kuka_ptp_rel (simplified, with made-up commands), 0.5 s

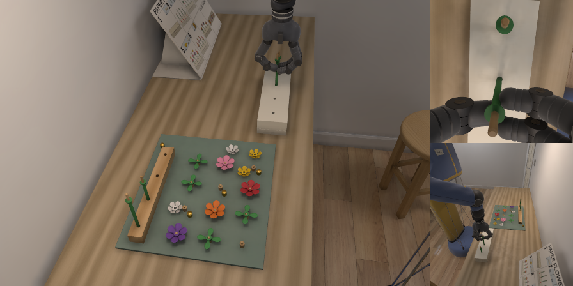R joints 93 56 -121 106 -61 -6 -55, 664 -411 122, -1 1 -100, -98 -22 0, 0, tips 0 -13 159, 15 7 159, -15 7 159. Torso joints 907. Base. Camera 427 575 817, 31 -63 -71, -92 -38 -6

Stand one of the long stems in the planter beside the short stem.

GRIP(14.3)
SET_thumb({thumb_x 0.0, thumb_y -10.9, thumb_z 0.5})
SET_index({index_x 0.0, index_y 14.5, index_z 1.1})
SET_middle({middle_x 0.0, middle_y 11.8, middle_z -0.2})
